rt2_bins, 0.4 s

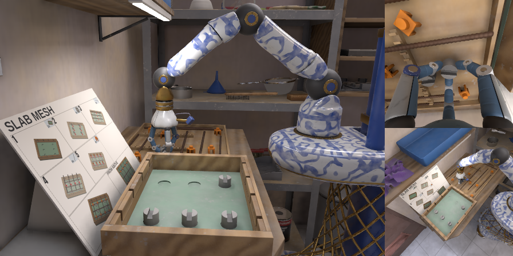R 594 55 35, 0 0 -100, 63 78 0, 27, tips 0 -22 146, 19 12 146, -18 10 145. Base. Camera 448 1049 390, 5 -96 -26, -100 -5 1

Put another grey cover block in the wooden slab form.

0 118 147 167 128 128 132 233 128 129 127 128 127 128 129 127 127 128 128 128
